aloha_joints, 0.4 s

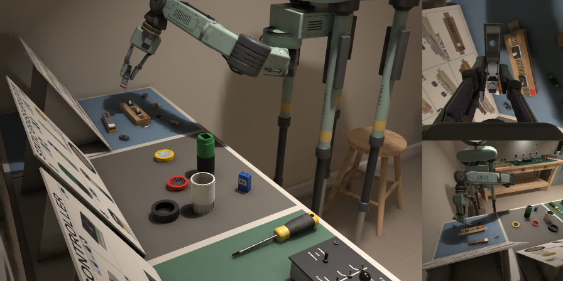R joints -51 105 67 117 -87 -86 33, 736 -96 990, 51 -9 -85, -83 18 -52, 20. Torso joints 583. Camera 939 1224 1404, -31 -83 -45, -94 35 0
[-0.892, 1.832, 1.175, 2.039, -1.514, -1.507, 0.575, 0.17, 0.583]

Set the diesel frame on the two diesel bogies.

[-0.855, 1.882, 1.224, 1.935, -1.625, -1.616, 0.428, 0.00, 0.582]
